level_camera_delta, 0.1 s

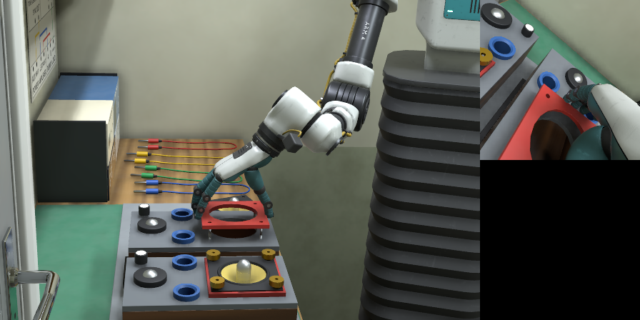R 10 558 1266, 0 100 0, -99 0 -11, 96, tips 16 -20 120, 21 113 121, 4 114 122, -12 112 119, -28 103 103. Base. Camera 697, 1 34 94, 100 -4 0

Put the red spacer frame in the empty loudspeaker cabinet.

R501502502504499501500t498509503i500492503m500497501r500499501l500500500 B500500500
